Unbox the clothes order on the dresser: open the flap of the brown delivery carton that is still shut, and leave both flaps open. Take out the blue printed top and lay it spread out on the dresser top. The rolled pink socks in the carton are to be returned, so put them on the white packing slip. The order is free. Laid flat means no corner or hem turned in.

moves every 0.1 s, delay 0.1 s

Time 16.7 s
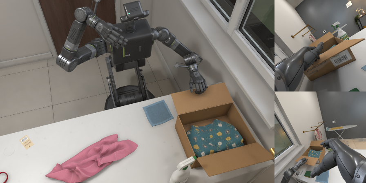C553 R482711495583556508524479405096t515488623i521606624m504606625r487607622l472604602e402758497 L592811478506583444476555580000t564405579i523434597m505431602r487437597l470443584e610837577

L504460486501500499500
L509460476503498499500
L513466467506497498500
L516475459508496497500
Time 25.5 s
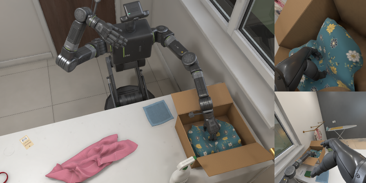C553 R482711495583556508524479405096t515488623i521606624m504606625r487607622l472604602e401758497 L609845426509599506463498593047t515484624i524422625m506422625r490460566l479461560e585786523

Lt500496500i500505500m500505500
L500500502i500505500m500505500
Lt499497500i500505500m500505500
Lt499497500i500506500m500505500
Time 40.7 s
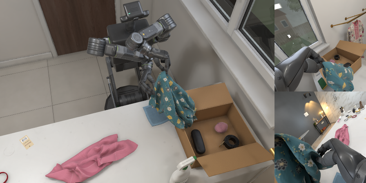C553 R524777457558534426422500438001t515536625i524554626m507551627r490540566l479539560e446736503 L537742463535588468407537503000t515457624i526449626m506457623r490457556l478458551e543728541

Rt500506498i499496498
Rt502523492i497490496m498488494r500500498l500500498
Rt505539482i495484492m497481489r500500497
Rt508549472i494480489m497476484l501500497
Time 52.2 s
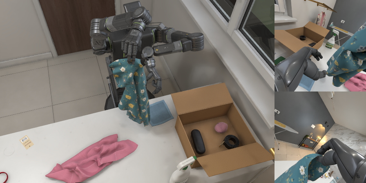C553 R494702444480579442475439425000t514537625i524550626m507551627r490543556l478542551e449720522 L518790469463563432411499546043t515481624i524423625m506423625r490460566l479461559e590756535

L469509501506484497500t500492499i500505500m500505499r500500497l501500497e445495475
L475508502505487498500t500501500i500501500m500501500r500500501l501500500
L481506502504490498500i500499500m500499500r500500501l500500501
L490502501e483505492
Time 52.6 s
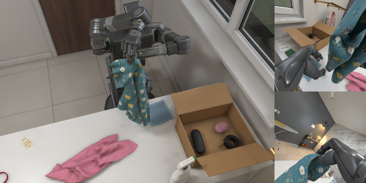C553 R494703444480579442475439425000t514537625i524550626m507551627r490543556l478542551e449720522 L507795470480570431404500527037t515478624i524426625m506426625r490460565l479461558e568753525

R501498502 L497500501501498500500
hold
hold
hold
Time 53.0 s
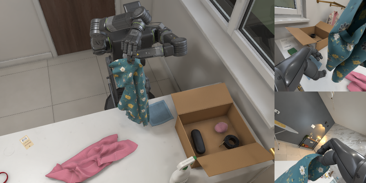C553 R494702444480579442475439425000t514537625i524550626m507551627r490543556l478542551e450721522 L505795470483571431403500524041t515481624i524425625m506425625r490460566l478461559e563755523

hold
hold
hold
hold
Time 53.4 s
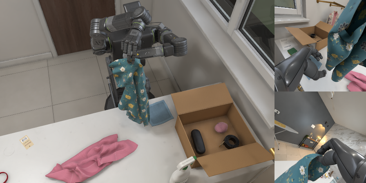C553 R494702444480579442475439425000t514537625i524550626m507551627r490543556l478542551e450721522 L505795470483571431403500524041t515481624i524425625m506425625r490460566l478461559e563755523

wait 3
L502498494
L503498486
L503499481
L502499480
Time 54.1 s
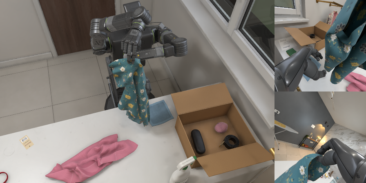C553 R494702444480579442475439425000t514537625i524550626m507551627r490543556l478542551e450721522 L506795466483571431403500524041t515482624i524425625m506425625r490460566l478461559e564755523

L502499481
L502498484
L501498491
L501498497
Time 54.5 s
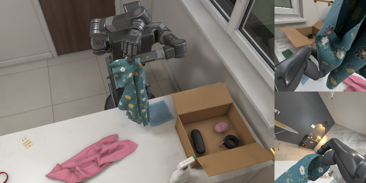C553 R494702444480579442475439425000t514537625i524550626m507551627r490543556l478542551e450721522 L507795459483571432403500524041t515482624i524425625m506425625r490460566l478461559e563757522

hold
Lt500497500i500503500m500502500
Lt500495500i500505500m500505500
Lt500495500i500505500
Lt500496500i500505500m500505500
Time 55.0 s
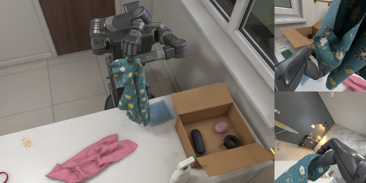C553 R494702444480579442475439425000t514537625i524550626m507551627r490543556l478542551e449720522 L507795458483571431403500524037t515479624i524428625m506427625r490460566l478461559e563757522

Lt500496500i500505500m500505500
Li500505500m500505500
Lt500496500i500505500m500505500
Lt500496500i500505500m500505500
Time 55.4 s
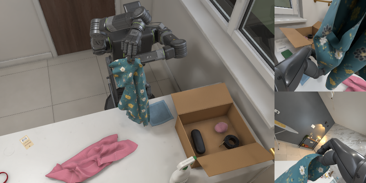C553 R494702444480579442475439425000t514537625i524550626m507551627r490543556l478542551e449721522 L507795458483571431403500524025t515474624i524434625m506434625r490460566l478461559e563757522

Lt500496500i500505500m500505500
Lt500496500i500505500m500505500
Lt500496500i500505500m500505500
Lt500496500i500505500m500505500
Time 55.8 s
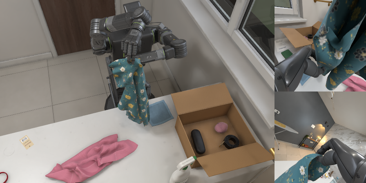C553 R494702444480579442475439425000t514537625i524550626m507551627r490543556l478542551e449721522 L507795458483571431403500524016t515470624i524440625m506439625r490460566l478461559e563757522

Lt500496500i500506500m500505500
Lt500496500i500506500m500505500
Lt500496500i500506499m500505500
Lt500495500i500506499m500505500
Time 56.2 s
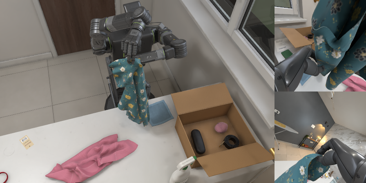C553 R494702444480579442475439425000t514537625i524550626m507551627r490543556l478542551e449721522 L507795458483571431403500524003t515465624i524447626m506446625r490460566l478461559e563757522

Lt500495500m500506500
Lt500493500i499504499
Lt501488497i498506498m499506497
Lt503470488i495514494m498515491r500500498l500499498
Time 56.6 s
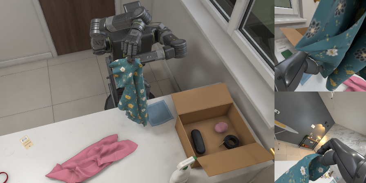C553 R494702444480579442475439425000t514537625i524550626m507551627r490543556l478542551e449721522 L507795458483571431403500524000t515465626i525450626m507449627r490460566l478461559e563757522

Lt506456476i492521489m496523485r500500497l501500497
Lt507453472i490522488m497525483r500500497l501499497
Li490519489r500500497l501499498
Lr500500497l501500498
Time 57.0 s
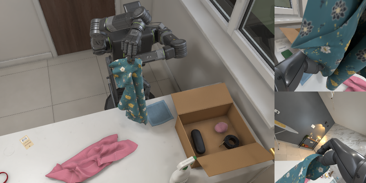C553 R494702444480579442475439425000t514537625i524550626m507551627r490543556l478542551e449721522 L507795458483571431403500524000t513462625i525453625m507449627r490460563l479461557e563757522

Li491521488r500500497l500500498
Lr500500497l500500498
Ll500500498
Lr500499497l500499498
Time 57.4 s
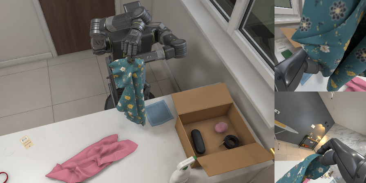C553 R494702444480579442475439425000t514537625i524550626m507551627r490543556l478542551e449721522 L507795458483571431403500524000t513461625i525452625m507449627r490460560l479460554e563757522

Ll500499498
hold
Lr499499499l500499499
hold
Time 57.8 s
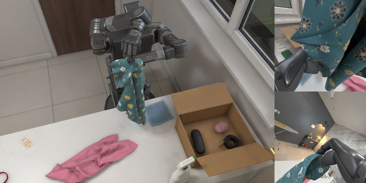C553 R494702444480579442475439425000t514537625i524550626m507551627r490543556l478542551e449721522 L507795458483571431403500524000t513461625i525452625m507449627r490459557l479459552e563757522

Lr499499499
Lr500498499
hold
hold
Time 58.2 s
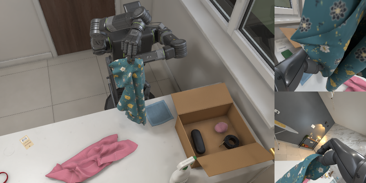C553 R494702444480579442475439425000t514537625i524550626m507551627r490543556l478542551e449721522 L507795458483571431403500524000t513461625i525452625m507449627r490457556l478458551e563757522

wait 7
R500498501 L500499501500500499500
R497497497499499500500 L503496499500501498500
R494497493 L507493496500502496500
R491496490499498500500 L510491493499503495500e503491505
R492496489498498500500 L510491493499503494500e504492505
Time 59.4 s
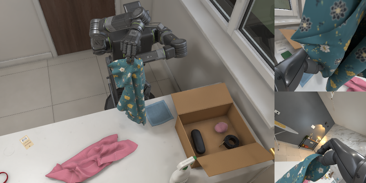C553 R493702442480579441476438425000t514537625i524550626m507551627r490543556l478542551e449721521 L508794457484571432403502525000t513461625i525452625m507449627r490457556l478458551e564756522

R490496487498497500500 L511489493500503493500
R490496486498497501500 L512488492500504492500
R488495484498496501500 L514486490500505491500
R487496482498496501500 L515486488500505491500
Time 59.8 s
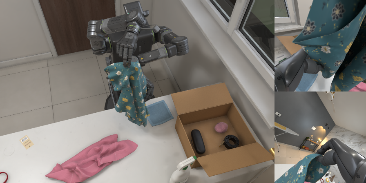C553 R489701436482577439479437426000t514537625i524550626m507551627r490543556l478542551e445722519 L513790453488572432405512530000t513461625i525452625m507449627r490457556l478458551e565753524

R486498480498496501500 L517483486499505490500
R485499477497496501500 L518482485499506489500
R484500475497495501500 L520480484500507487500e507489509
R482501473497494501500 L521479482500507486500
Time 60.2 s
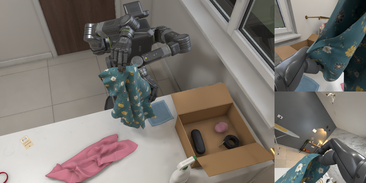C553 R483700428484575436484434426000t514537625i524550625m507551627r490543556l478542551e441723516 L519784447493573432410525537000t513461625i525452625m507449627r490457556l478458551e568751526

R481504472496494501500 L522477480499508485500
R481508470496493501500 L522478479499508484500
R481512468496493501500 L524477477499508483500
R481515468496493501500 L523478476500509483500
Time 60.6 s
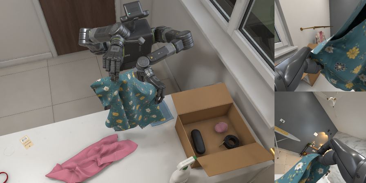C553 R476702416489572432491431428000t514537625i524550625m507551627r490543556l478542551e434727511 L528776439501574433422542546000t513461625i524453625m507449627r490457556l478458551e571747530

R482519468496493501500 L523480475500509483500i491521489e505496505
R483524468496493502500 L522481475499509483500e503497504
R484528468496493502500 L521483475499509482500e502499502
R485531469496493501500 L520486475499509483500e502503499
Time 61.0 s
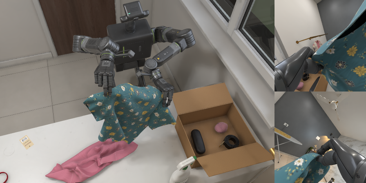C553 R469710402494569427499427431000t514537625i524550625m507551627r490543556l478542551e425734505 L537768428510573432440559554000t512462625i524453624m507449627r490457556l478458551e573746531

R487533471496493501500 L518487475499509483500
R488536472496493501500 L517490475499509484500
R489537473497494501500i493479489 L515491476499509485500
R491536475497494501500 L514493478499508486500
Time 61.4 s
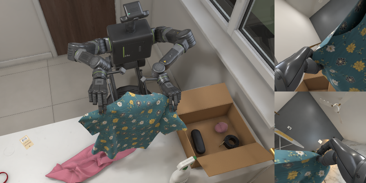C553 R463724389500565424507424436000t514537625i524550625m507551627r490543556l478542551e417743499 L545763417518569430463571560000t512462625i524453624m507449627r490457556l478458551e573747531

R493535478497495501500 L512494480500507487500
R494534481497495501500 L510495481500506488500e492506493
R495531483497496501500 L508496483499506489500e491505493
R496528485497496501500 L507496484499506490500
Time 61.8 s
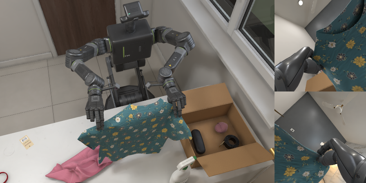C553 R460737380505562422512422439000t514536625i524550625m507551627r490543556l478542551e413752495 L549761408523565428482576563000t512462625i524454624m507449627r490457556l478458551e572750528

R497526487498496501500 L507497486499505492500
R497523488498497501500 L506497488499504493500
R498520489498498501500 L505498489500504494500
R498518491499498501500 L505498491500503494500
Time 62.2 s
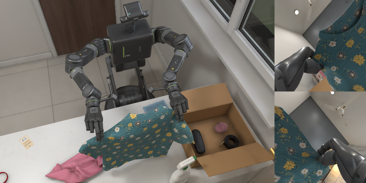C553 R459750372509560420518420442000t514536625i524550626m507551627r490543556l478542551e412758492 L552759401527561425498578563000t512462625i524453625m507449627r490457556l478458551e569752526

R498517492499498500500 L505498492500503495500
R498515493499498500500 L505498493499503495500
R498509496
L503499500
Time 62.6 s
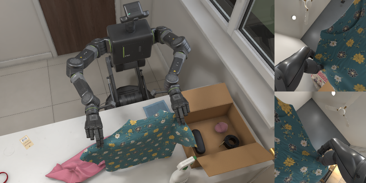C553 R458758368511558420520419444000t514536625i524550626m507551627r490543556l478542551e413763490 L553758396529559424508577563000t512462625i524453625m507449627r490457556l478458551e566755524

hold
hold
hold
hold
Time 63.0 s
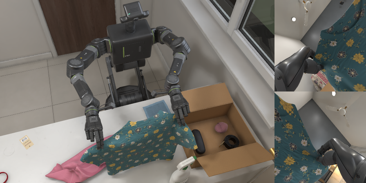C553 R458759368512558420520419445000t514536625i524550626m507551627r490543556l478542551e413764489 L553758395529558424509578562000t512462625i524453625m507449627r490457556l478458551e565755523

hold
hold
hold
hold
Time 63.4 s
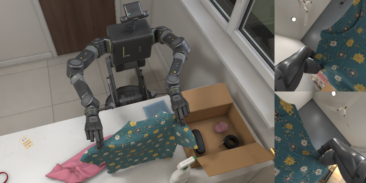C553 R458759368512558420520419444000t514536625i524550626m507551627r490543556l478542551e413764489 L553758395529558424509578562000t512462625i524453625m507449627r490457556l478458551e565755523

hold
hold
hold
hold
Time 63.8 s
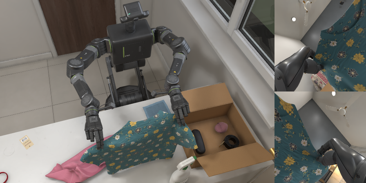C553 R458759368512558420520419445000t514536625i524550626m507551627r490543556l478542551e413764489 L553758395529558424509578562000t512462625i524453625m507449627r490457556l478458551e565755523

hold
hold
hold
hold
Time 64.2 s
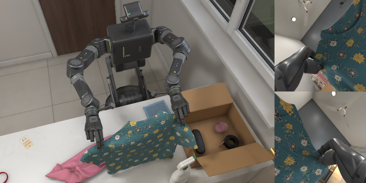C553 R458759368512558420520419444000t514536625i524550626m507551627r490543556l478542551e413764489 L553758395529558424509578562000t512462625i524453625m507449627r490457556l478458551e565755523

hold
hold
hold
hold
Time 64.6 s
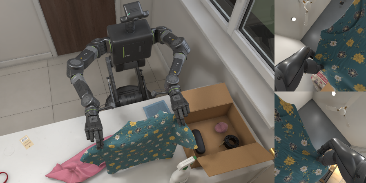C553 R458759368512558420520419444000t514536625i524550626m507551627r490543556l478542551e413764489 L553758395529558424509578562000t512462625i524453625m507449627r490457556l478458551e565755523

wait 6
R501495497 L504497497500499501500
R503492493499501500500 L505494492
R505491490 L505493489500498501500
R505492490499502500500 L506494490
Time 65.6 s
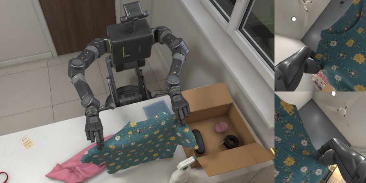C553 R459758366512558419520419445000t514536625i524550626m507551627r490543556l478542551e416763489 L553758393530558424509577563000t512462625i524453625m507449627r490457556l478458551e562757522

R505493494498502500500 L504498494499498502500
R504498500 L503501500
R501506507 L501507507e511501501
R498511513499501500500 L498511513500498501500e522499505
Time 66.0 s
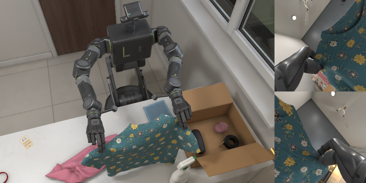C553 R461757362511557418519418446000t514536625i524550626m507551627r490543556l478542551e423763487 L554757390531558424507578562000t512462625i524453625m507449627r490457556l478458551e556761518

R494515519 L495516520
R492516523500500500500 L493518524501498501500
R491521526501498501500 L493523527502498501500
R492524527502497501500 L492525527502498500500
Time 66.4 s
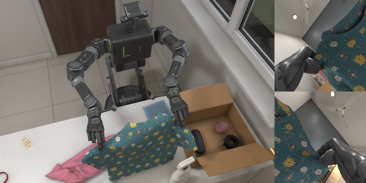C553 R459762367510556418519418446000t514536625i524550626m507551627r490543556l478542551e411769489 L553762395532558425505578562000t512462625i524453625m507449627r490457556l478458551e567759522

R492526527502497501500 L492526526502498500500
R492526526502497501500e471510512 L491526526502498501500e514500506
R491526527503497501500e472509514 L491527527502498501500e511499505
R491526528503497501500 L491527528502498500500e509498505
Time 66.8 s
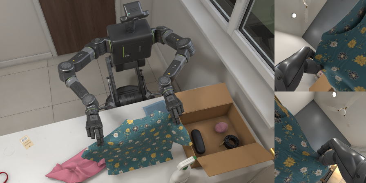C553 R456772377512558419521419445000t514537625i524550626m507551627r490543556l478542551e397774494 L549772405534560427503577564000t512462625i524453625m507449627r490457556l478458551e575758525

R492526529502497501500 L492528529502498500500
R492528530502497501500e475525514 L491528529502498500500
R492528530502497501500e476533515 L492528529502498501500
R492529530502497501500e478539516 L491528529502499501500
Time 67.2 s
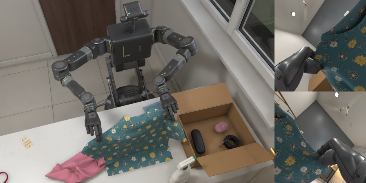C553 R452785390515561422525421444000t514537625i524550626m507551627r490543556l478542551e386781500 L545785417536561430501575566000t512462625i524453625m507449627r490457556l478458551e579758527

R491526531502497501500e480538518 L491527530502499500500
R491528531502498501500e483540519 L491529531502498500500
R491527530502498501500e485537520 L492527530502498500500
R492528530502498501500e486535522 L492528530502498500500
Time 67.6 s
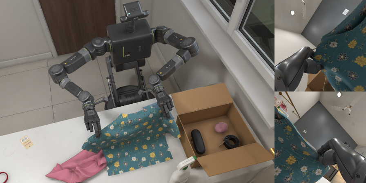C553 R449797402517563424528423442000t514537625i524550626m507551627r490543556l478542551e378796507 L541797429537563432499574568000t512462625i524453625m507449627r490457556l478458551e582760528

R492528530502497501500e487533524 L492528530
R492527529e489532525 L492527529501498500500
R493528529502498501500e492531525 L493528529502498501500
R494527527502499501500e494530524 L493527527502497501500
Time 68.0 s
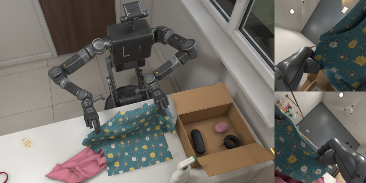C553 R446808413519565427531425442000t514537625i524550626m507551627r490543556l478542551e373810517 L538808441539564434497572569000t512462625i524453625m507449627r490457556l478458551e582763527

R495526525503500501500e497528523 L494525525502497500500
R496527524504500501500e499529522 L495527524503497500500
R497525524503501501500e501527522 L497525523503497500500
R497526524503501501500e502527523 L497527524503497501500
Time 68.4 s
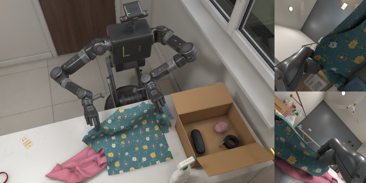C553 R443818423519568429532427439000t514537625i524550626m507551627r490543556l478542551e371821526 L536818450541566437494571570000t512462625i524453625m507449627r490457556l478458551e580768524

R497525524503501501500e503526524 L496525524502497501500
R497525523504501501500e505526524 L496525523502497500500
R497525522504501502500e506524524 L496525522502496500500
R497523521503501502500e506522524 L497523521502496500500
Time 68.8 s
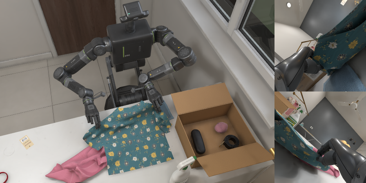C553 R442830433517571432532431435000t514537625i524550626m507551627r490543556l478542551e372832536 L534830460543569441491568573000t512462625i524453625m507449627r490457556l478458551e578774521

R498521520503501501500e505518523 L497521521503497501500
R498519519504501501500e504514520 L497519519503497501500
R499516517504500501500e503510518 L497516516502497501500
R499515515503500501500e503508516 L497516515502497500500
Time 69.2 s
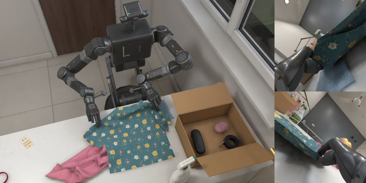C553 R440839441515575435532434432000t514537625i524550626m507551627r490543556l478542551e375840545 L533839468545571446486566574000t512462625i524453624m507449627r490457556l478458551e575781519

R500508509e502504509 L499508509
Re500501503 L500503504
R500499501501500500500
hold
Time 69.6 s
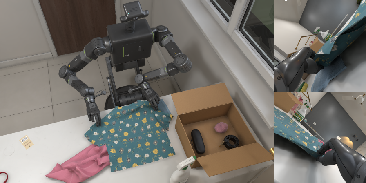C553 R440844445515577437533437430000t514537625i524550626m507551627r490543556l478542551e376842550 L532844472547572448484564575000t512462625i524454624m507449627r490457556l478458551e573785518

hold
hold
L501499501
R501498500
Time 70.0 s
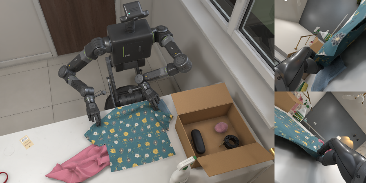C553 R440844445515577438533437429000t514537625i524550626m507551627r490543556l478542551e375842549 L532844472547572448484564575000t512462625i524454624m507449627r490457556l478458551e573785518

R503498500 L502500501
hold
hold
hold
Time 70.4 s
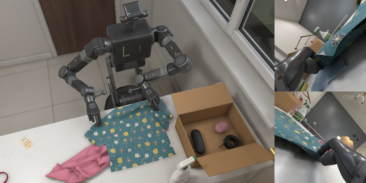C553 R440844445515577438533437429000t514537625i524550626m507551627r490543556l478542551e375842549 L532844472547572448484564575000t512462625i524454624m507449627r490457556l478458551e573785518

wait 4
R501496500t507546474i494480489m496477484 L501495500t509456474i492518490m497524484
R501494498t505534485i496486494m497484490r500499502l501499502 L502492499t507467485i495511494m498517489r500502503l500501501
R502494499t502511496i499501499m499500496r500498506l501498505 L502492499t504490496i499497499m499501496r500502507l501502505
R501497500t501494499i500515501m499512498 Lt504507499i499484501m500489498r500502506l501502507
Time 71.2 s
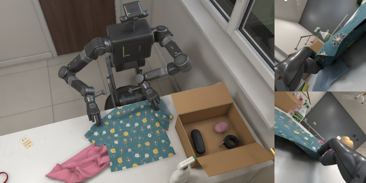C553 R441843444515577438533437429000t514537625i526550626m508552627r490542557l479541552e375842548 L532842472547572448485564575000t512461625i525454624m506448627r490458557l478459552e574784518

Rt501486499i499519500m499519498l500499503 Lt504515499i499477502m500483498
Rt501482499i498519498m499518499r500500502l500500502 Lt503520500i499477500m500482499r500500502l500501504
Rt500491500i499508499m500508500r500500502l500500502 Lt500511500i499490499m500491500r500500502l500500502
Rt500498500i500501500m500500501r500500502 Lt500503501i499499500m500499501r500500502l500500501
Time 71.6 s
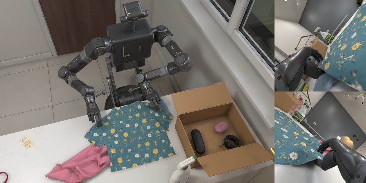C553 R441843444515577438533437429032t515524624i523570625m506571624r490541562l479540557e375841548 L532842472547572448485564575032t516476624i524429625m506430624r490459563l479461559e574783518

Rr500500502l500500502 Lt499498501r500500502
R500498502i500499500m500499500r500499503 L501499502t500496500i500499500m500499500r500501502
R493497508r500499502 L503498510t500499500i500501500m500500499
R486494515t500499500i500501500m500501500 L505496519t500502500i501500500m500499500e504496502
